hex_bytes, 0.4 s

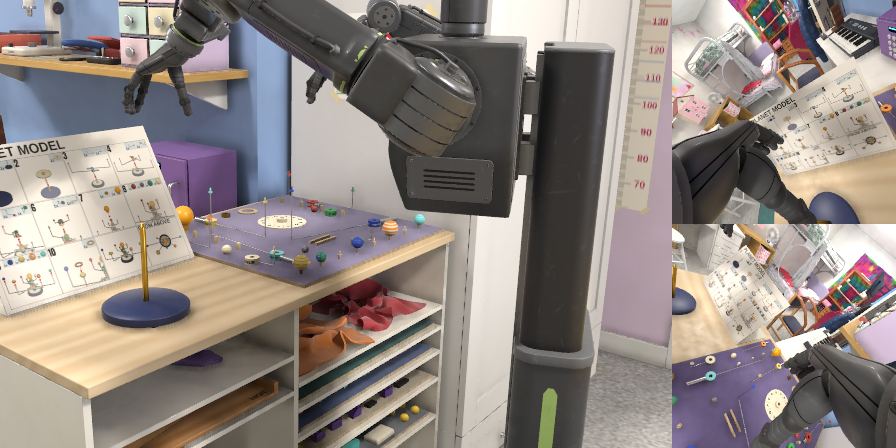R -1 196 1639, 0 100 0, -97 0 25, 81, tips 13 -10 103, 18 89 104, 3 90 105, -11 90 102, -24 88 86. L -299 184 1366, 0 100 0, 97 0 -25, 81, tips 13 10 103, 18 -89 104, 3 -90 105, -11 -90 102, -24 -88 86. Base. Camera 525, 1 27 96, 100 -2 0

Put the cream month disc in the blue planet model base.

8017FA8008008008001948008008007CD8008008006247668006337C081A70084D8038057FD800800800000800800800800800800800800800800800800800800800800800800
